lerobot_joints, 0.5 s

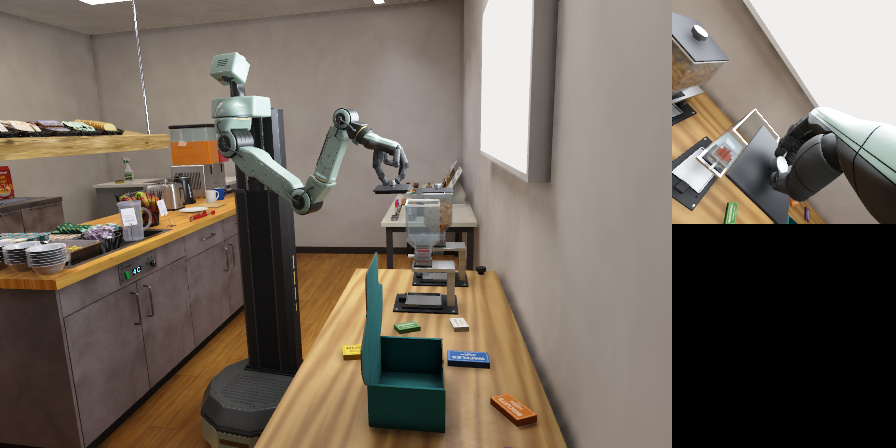R joints -75 52 101 5 -106 -26, 233 675 444, 26 19 -95, -17 97 14, 21, tips 20 34 148, 30 74 149, 8 74 149, -14 52 68. Torso joints 625. Base. Camera 1758 1018 607, -92 -33 -19, -33 94 -4
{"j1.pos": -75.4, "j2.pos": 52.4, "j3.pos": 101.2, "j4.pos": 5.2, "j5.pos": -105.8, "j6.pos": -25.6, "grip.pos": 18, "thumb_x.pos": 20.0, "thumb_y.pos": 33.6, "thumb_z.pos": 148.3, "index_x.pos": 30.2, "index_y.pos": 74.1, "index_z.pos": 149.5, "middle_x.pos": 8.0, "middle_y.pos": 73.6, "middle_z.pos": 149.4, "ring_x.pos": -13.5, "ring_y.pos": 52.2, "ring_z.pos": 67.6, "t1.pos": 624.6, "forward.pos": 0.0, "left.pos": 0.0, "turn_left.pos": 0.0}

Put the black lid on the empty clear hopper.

{"j1.pos": -81.4, "j2.pos": 57.6, "j3.pos": 82.7, "j4.pos": 0.1, "j5.pos": -92.0, "j6.pos": -22.5, "grip.pos": 5, "thumb_x.pos": 20.8, "thumb_y.pos": 48.0, "thumb_z.pos": 144.5, "index_x.pos": 29.3, "index_y.pos": 67.7, "index_z.pos": 147.6, "middle_x.pos": 7.8, "middle_y.pos": 67.5, "middle_z.pos": 147.0, "ring_x.pos": -13.5, "ring_y.pos": 52.3, "ring_z.pos": 67.6, "t1.pos": 624.6, "forward.pos": 0.0, "left.pos": 0.0, "turn_left.pos": 0.0}
